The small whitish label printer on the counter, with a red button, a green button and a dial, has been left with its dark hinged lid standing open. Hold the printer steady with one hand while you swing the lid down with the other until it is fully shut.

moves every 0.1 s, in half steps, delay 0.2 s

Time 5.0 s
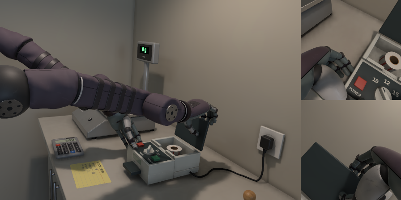C514 R551568454545577545555436554037t515516639i521567640m504568641r488569636l473572621e436526365 L497592457548575455480459411063t516497640i521418640m504420641r488419636l473416621e378504444

Li501504500
R489494494t500511500i500489500m500488500r500489500l500488500 Lt497497500i500504500
R476486487t500504500i500499500m500499500r500495500l500494500
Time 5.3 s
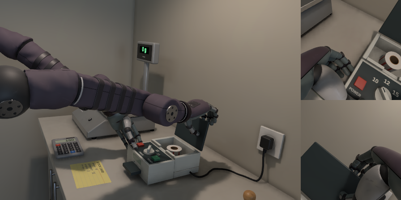C514 R551569454546577545555436554038t515516639i521568640m504569641r488569636l473572621e436526365 L497592457549575455480459411064t517498640i521418640m504420641r488419636l473416621e378504444

R459480478499500501500t500503500i500497500m500497500r500497500l500497500 Li500505500
R444480471t500503500i500501500m500495500r500496500l500496500 Lt496496499
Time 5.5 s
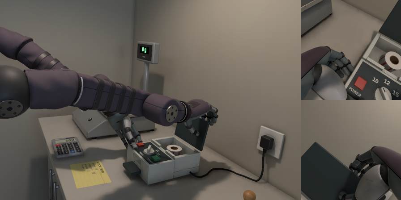C514 R550568454546576546554436554026t515521640i521563641m504562641r487563636l473565621e436524364 L497592457549575455480459411064t516498640i521418640m504420641r488419636l473416621e378504444

R433490465497500503500i500499500m500495500 Li500506500
R430502459t500504500i500501500m500495500
